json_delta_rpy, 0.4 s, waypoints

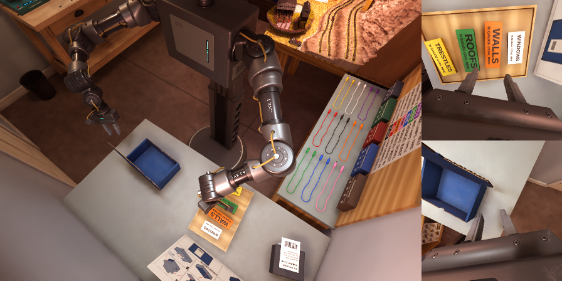R 547 -203 182, 17 27 -95, 61 -79 -11, 36. L 514 391 102, 5 4 -100, 99 -14 5, 56. Base. Camera 663 536 1088, -36 -32 -88, -63 78 -3

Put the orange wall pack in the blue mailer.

{"right": {"position": {"x": 0.2, "y": 0.3, "z": -1.0}, "rotation": {"roll": -0.1, "pitch": 0.0, "yaw": -0.2}}, "left": {"position": {"x": 3.2, "y": 47.0, "z": -6.2}, "rotation": {"roll": -2.6, "pitch": 3.0, "yaw": 12.7}}}
